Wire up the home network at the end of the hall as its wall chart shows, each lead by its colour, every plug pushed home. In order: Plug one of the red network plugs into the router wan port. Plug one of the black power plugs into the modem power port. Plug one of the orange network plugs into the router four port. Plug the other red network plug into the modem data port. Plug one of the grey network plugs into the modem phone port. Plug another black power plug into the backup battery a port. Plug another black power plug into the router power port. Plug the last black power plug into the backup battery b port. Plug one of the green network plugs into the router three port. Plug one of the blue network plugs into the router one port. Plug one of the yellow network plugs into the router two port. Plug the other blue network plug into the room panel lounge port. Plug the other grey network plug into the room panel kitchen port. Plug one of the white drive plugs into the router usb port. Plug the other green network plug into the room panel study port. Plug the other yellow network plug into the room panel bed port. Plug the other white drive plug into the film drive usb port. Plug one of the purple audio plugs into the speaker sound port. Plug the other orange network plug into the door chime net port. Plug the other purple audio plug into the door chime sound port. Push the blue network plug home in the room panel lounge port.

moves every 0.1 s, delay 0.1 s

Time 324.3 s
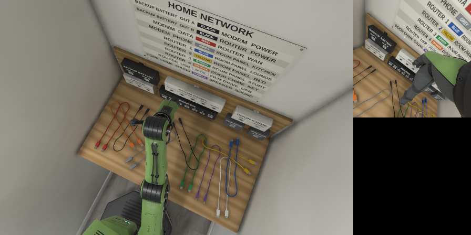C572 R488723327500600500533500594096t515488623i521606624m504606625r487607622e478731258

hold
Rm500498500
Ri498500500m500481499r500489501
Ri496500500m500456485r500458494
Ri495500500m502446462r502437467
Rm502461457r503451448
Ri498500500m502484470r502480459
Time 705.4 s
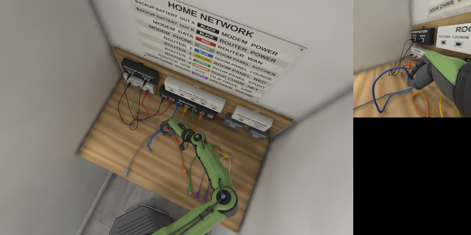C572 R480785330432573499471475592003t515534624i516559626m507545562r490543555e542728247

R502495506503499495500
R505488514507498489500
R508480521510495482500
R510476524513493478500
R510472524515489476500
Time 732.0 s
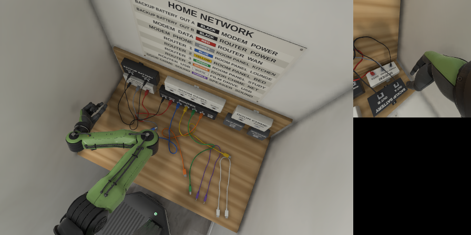C572 R412755351564513575432554549011t515528624i515566626m506543574r490540566e468740304

R501477500e500477500
R501475500e500477501
R500476500e500477500
R500476500e500477500
R501476500e500477500
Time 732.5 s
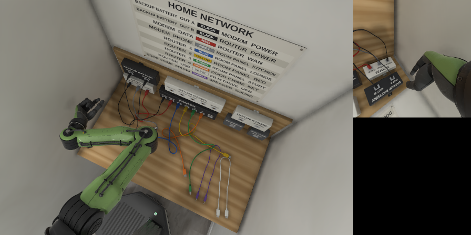C572 R412742351564514575431554549011t515528624i515566626m506543574r490540566e468725304

R501476500e500476501
R501476500e500477500
R501476500e500477500
R501477500e500477500
R500481500e502477499
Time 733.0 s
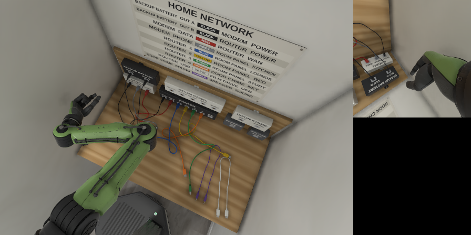C572 R412730351564513575432554549011t515528624i515566626m506543574r490540566e468715304

R500486500e502480499
R501491500e501489501
hold
hold
hold
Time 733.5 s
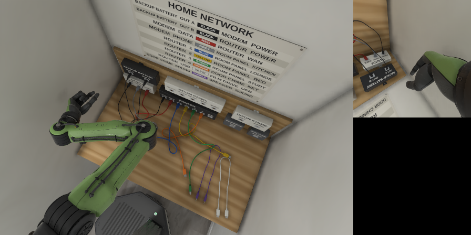C572 R412725351564514575431554548011t515528624i515566626m506543574r490540566e469707303

hold
hold
R507507505498503495500
R515516511495506490500
R523526515491509485500
R530533516487511481500
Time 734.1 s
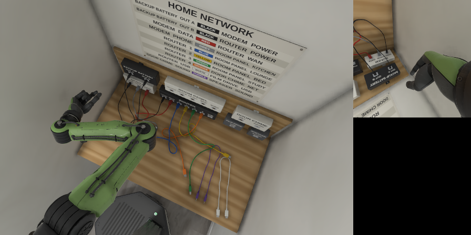C572 R417730354570511571440563549011t515528624i515566626m506543574r490540566e467711301

R534538514483511479500
R535540511481511479500
R533540506478509479500
R531540502476508480500
R529539498475506482500
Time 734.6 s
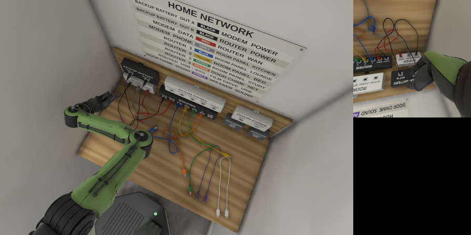C572 R435750359584503554478593529011t515528624i515566626m506543574r490540566e461723296

R527538496474505484500
R524536493472504486500
R521535490471503487500
R518534489470502489500
R515531487470501491500
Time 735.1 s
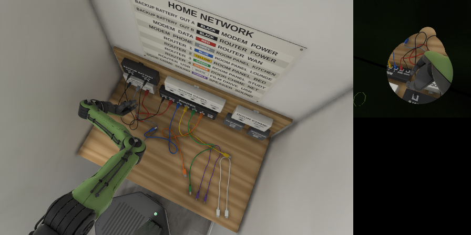C572 R448768356589502546505599486011t515528624i515566626m506543574r490540566e454730293

R513529486469500493500
R511527486469500495500
R509525486469500497500
R507523485468499498500
R505520485468498500500
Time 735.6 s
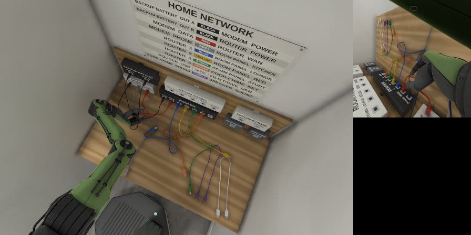C572 R456785348590518539516570431011t515528624i515566626m506543574r490540566e440735293

R503518484469498502500
R501516485469498504500
R500513485469498506500
R498509486469498507500
R498509485471497508500
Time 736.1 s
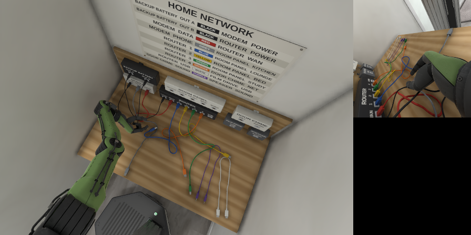C572 R457794339587543525517522404011t515528624i515566626m506543574r490540566e428734296

R502514489479490507500
R507519493489483506500
R509517496496481505500
R507513498500483505500
R505510499500487504500
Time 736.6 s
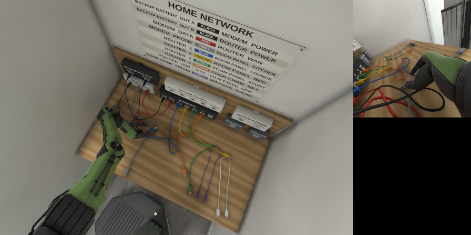C572 R459802335575558531539499408011t515528624i515566626m506543574r490540566e437740288

R503508500499491503500
R501504500499495502500
R500501500
hold
hold
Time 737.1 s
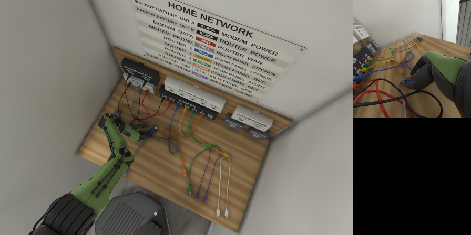C572 R460805335568562539549500413011t515528624i515566626m506543574r490540566e441741285

R503505501499500501500
R506511503499500502500
R506512503499500502500
R503509502499500502500
R502506501
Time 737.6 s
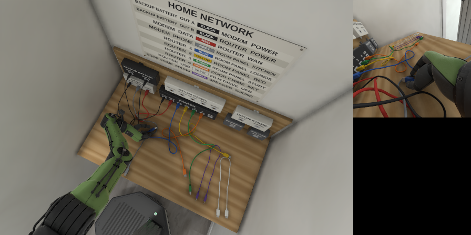C572 R462809336567563538549500413011t515528624i515566626m506543574r490540566e439741286

R501504501500500501500
R501503501
hold
hold
Rt500504500i500494499
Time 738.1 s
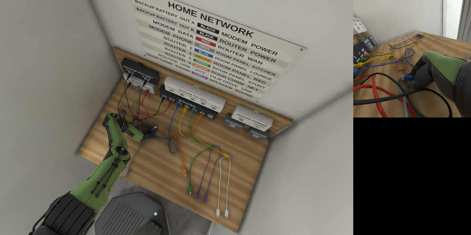C572 R462811337566565537549500413011t515528624i515565626m506543574r490540566e437740287

Ri500493499
R500500500t500504500
Rt500504500i501496500
Rt500501500i500499500
Rt501512496i502489496m500500499r500500498
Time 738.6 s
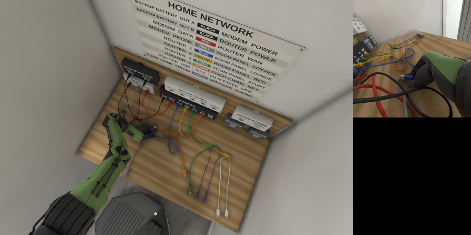C572 R462811337566565537549500413005t515532625i516559625m506543574r490540566e437740287

Rt502524491i504478490m500500497r500500497
Rt503530487i505472486r500500497
Rm500500497r500500497
Ri505475488m500500497r500500497
Rm500500497r500500497
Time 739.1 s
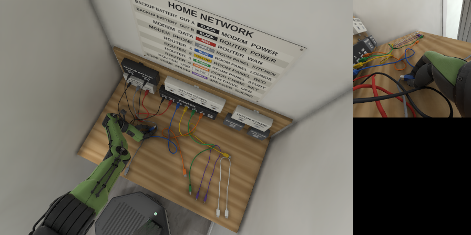C572 R462811337566565538549500413001t514534624i517555624m506544570r490540562e437740287

Ri504475488m500500497r500500497
hold
Rt505530487i505474487m500500497r500501497
R499495500500500499500
R498487499501500497500m500500497r500501498
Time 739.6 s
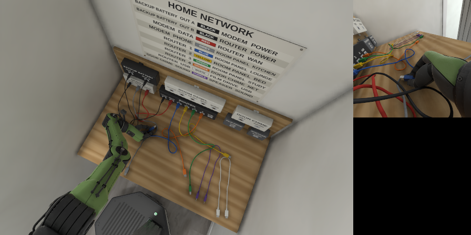C572 R462811337566565538549500413001t514534624i517555624m506544566r490541558e438740287

R496481499502504495500
R493479498502510494500m500501498r500501498
R497476503505516492500
R506472510509520490500
R521469516517516489500
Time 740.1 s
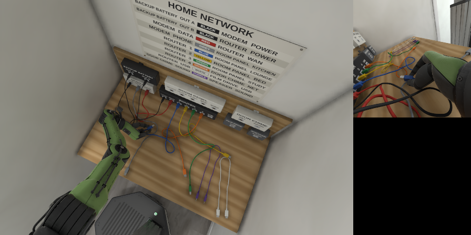C572 R461800337578555529534501406001t514533624i517555624m506545563r490543556e434736293

R536468519524508486500
R546468515527501484500
R549468510528498483500
R549469503528496482500
R549468497526493481500
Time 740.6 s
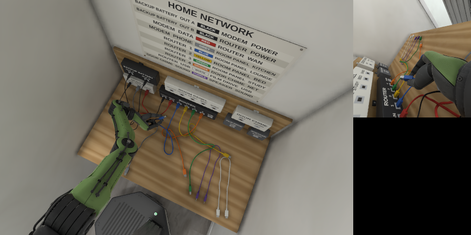C572 R483782345591517538530536412001t514533624i517555624m506545563r490543556e454732292

R549468489525490481500
R550469481523487481500
R549470472520485483500
R546471465517483485500
R543472460512483487500
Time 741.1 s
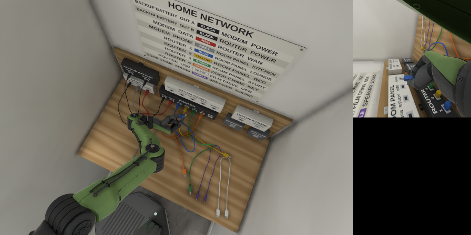C572 R505765339580473553559553438001t514533624i517555624m506545563r490543556e478722284

R541472457508484489500
R528477461507486495500
R509485470509487503500
R498493483508491506500
R497498493
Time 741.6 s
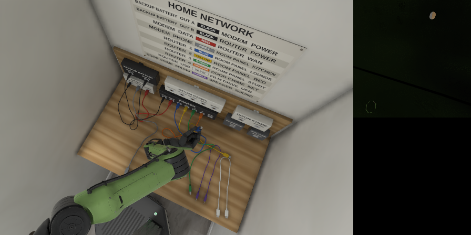C572 R520752318558454567578556471001t514533624i517555624m506545563r490543556e497698278

hold
hold
hold
B500500502
B500500511
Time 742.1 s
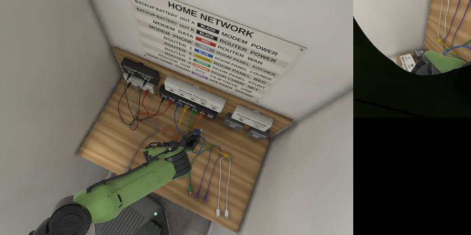C572 R520752318558453567577557473001t514533624i517555624m506545563r490543556e497698278

B500500524
R498500501 B500500539
B500500552
R498499501 B500500562
B500500570
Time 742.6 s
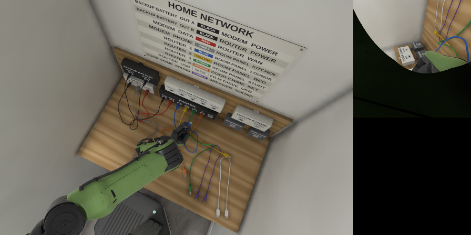C572 R506752328551453572580557481001t514533624i517555624m506545563r490543556e488698286

R499500500 B500500574
R499500500 B500500575
B500500574
B500500570
B500500563
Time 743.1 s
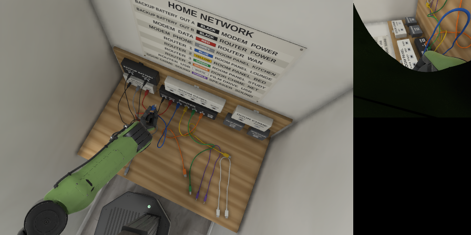C572 R467752346530453583582557503001t514533624i517555624m506545563r490543556e461699301

B500500553
B500500541
R502500500 B500500528
B500500513
R503500499
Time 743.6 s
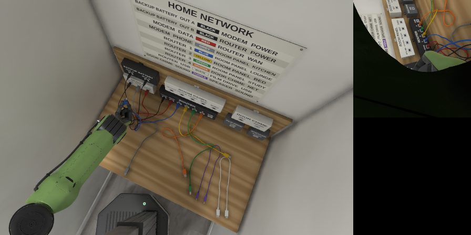C572 R438752352514453587580557518001t512534624i517555624m506545563r490543556e440699306

R502500499
hold
hold
hold
hold
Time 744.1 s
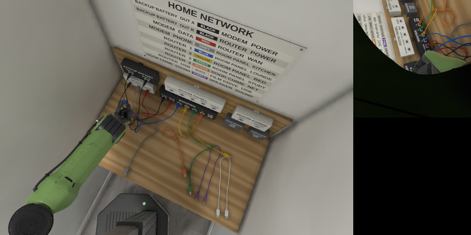C572 R438752352514453587580557518001t512534624i517555624m506545563r490543556e440698306

R500504500e500504500
R500511500e500511500
R500518499e500518500
R500524499e501523499
R500529500e501527498
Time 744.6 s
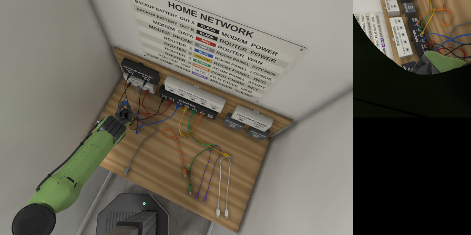C572 R438756352514453587580557518001t512534624i517555624m506545563r490543556e440703306

R500529500e501527498
R500527499e501525499
R500525499e500523499
R500524499e500523500
R500524499e500523500
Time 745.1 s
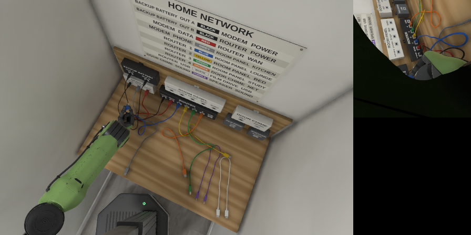C572 R438771352515454588580558516001t512534624i517555624m506545563r490543556e440719306

R500524500e500523500
R500521500e500521501
R500515499e499516501
hold
hold
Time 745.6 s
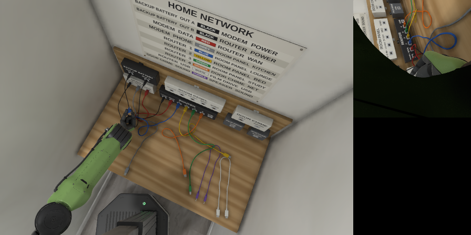C572 R438781352514453587580557518001t512534624i517555624m506545563r490543556e440728306

hold
hold
hold
hold
R509496505505502501500
R519490511512504501500
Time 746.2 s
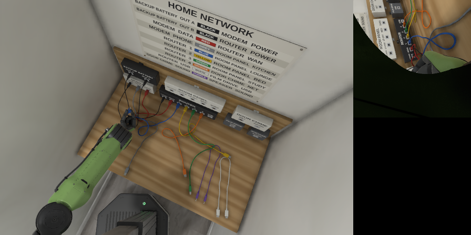C572 R439781352514453587580557518001t512534624i517555624m506545563r490543556e440728306

R530483515518505502500
R537478517524506503500
R538476515528505505500
R534478512529503508500
R527482509530501510500
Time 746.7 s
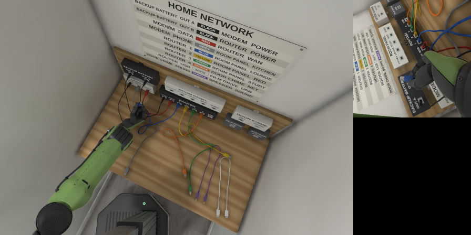C572 R456770359525423559579551534001t512534624i517555624m506545563r490543556e441730305

R521487506530500512500
R517490502529498512500
R517492500529497512500
R517493499530496511500
R516494498530494511500
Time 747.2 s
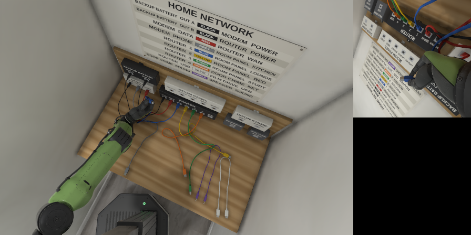C572 R468763359542410513568540562001t512534624i517555624m506545563r490543556e438735304

R514496497529493510500
R514497496529492509500
R513498495530491508500
R513498495530490508500
R512499496529489507500
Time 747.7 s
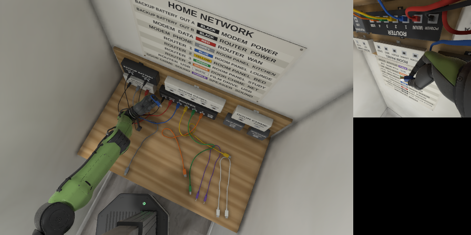C572 R475762356556421476554513583001t512534624i517555624m506545563r490543556e436739303

R511500496529489506500
R511500496530488505500
R510500497530488504500
R509500498529487503500
R509500498529487502500
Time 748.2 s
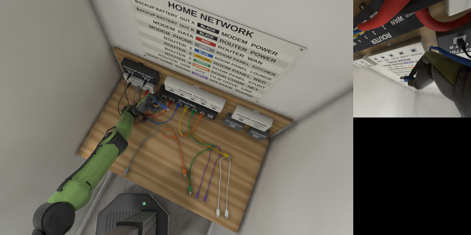C572 R482762353571448453537470588001t512534624i517555624m506545563r490543556e433742303

R508500498529486501500
R507500499529486501500
R506499500529486500500
R506498500529485500500
R505498500529484499500
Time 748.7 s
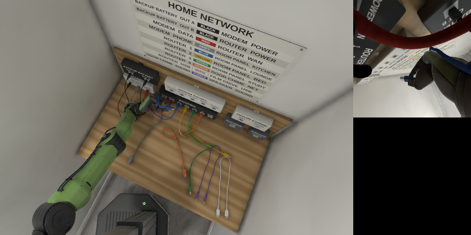C572 R487764353585476453518429568001t512534624i517555624m506545563r490543556e430745302

R505497499529485499500
R504498499529485498500
R504497500528484497500
R504499501527482497500
R505500500526480497500
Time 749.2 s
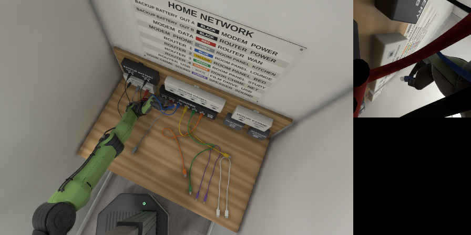C572 R490763354597494475499402521001t512534624i517555624m506545563r490543556e428748302

R507504500523478497500
R510506502519476498500
R513507505511474499500
R515506506503474499500
R513503503499479500500
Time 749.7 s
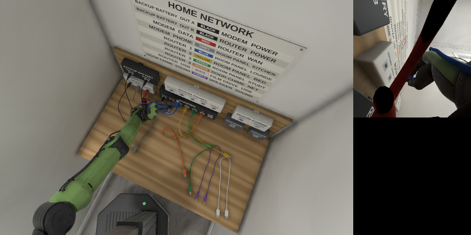C572 R494765356599492512493401489001t511534624i517555624m506545563r490543556e436747299

R510502500498485501500
R506501500499489501500
R504501499499492501500
R503501499499496501500
hold
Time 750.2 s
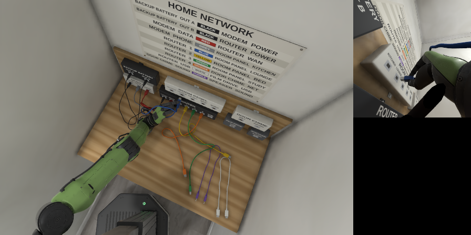C572 R499766358592493539496401490001t511534624i517555624m506545563r490543556e447739297

hold
hold
hold
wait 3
R499499505503503502500
R499498509505506503500
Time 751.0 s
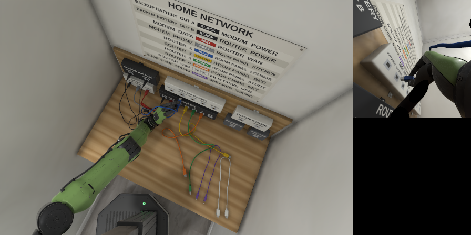C572 R499767358592493540497401490001t511534624i517555624m506545563r490543556e448738297

R499498508506508504500
R500498505506508504500
R500498502504505503500
hold
hold
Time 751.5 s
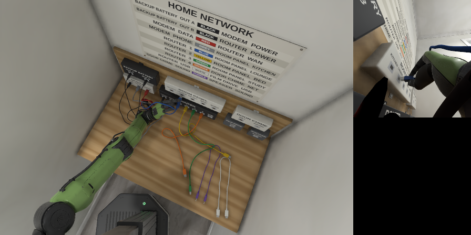C572 R499766360596495528500402481001t511534624i517555624m506545563r490543556e438746298

hold
hold
hold
R499500500
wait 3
R499500501501501502500
R500500501502501502500
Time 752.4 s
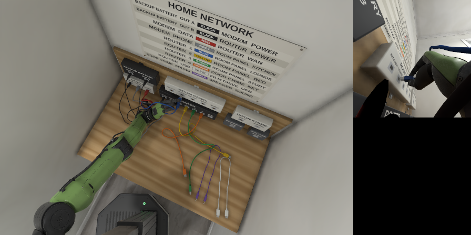C572 R499766360596495528500402482001t511534624i517555624m506545563r490543556e438746298

R501500501503500503500
R503500502502499503500
R503499504501498503500
R503499504
R502500504501499502500
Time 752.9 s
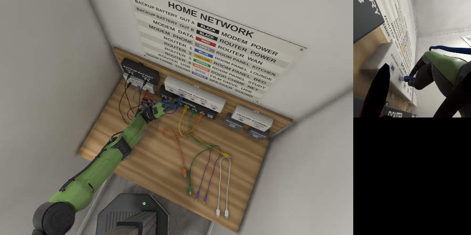C572 R500766361596497530504402479001t511534624i517555624m506545563r490543556e437746298

R501500503
hold
R500501502500500501500
hold
hold
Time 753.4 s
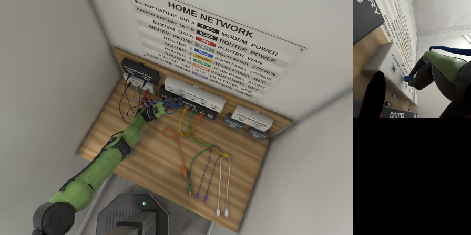C572 R500765362595498531505402479001t511534624i517555624m506545563r490543556e437746298

R501501502
R501502504500499502500
R500503506500498502500
R501503507500498503500
R502503508500498503500
